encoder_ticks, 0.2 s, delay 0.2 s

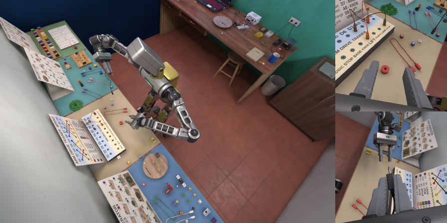R joints 119 68 -72 112 -36 70 -65, 331 -137 439, 14 85 -50, 77 22 60, 11. L joints 94 78 -91 134 -73 35 -16, 382 124 206, 36 -77 -53, -91 -42 0, 40. Torso joints 308. Base. Camera 517 623 1245, -34 -32 -88, -78 62 8
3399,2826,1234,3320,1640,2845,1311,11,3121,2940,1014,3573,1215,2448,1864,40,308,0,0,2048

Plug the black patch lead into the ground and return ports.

3428,2657,1198,3283,1541,2668,1318,0,3121,2940,1015,3573,1216,2448,1865,40,307,0,0,2048
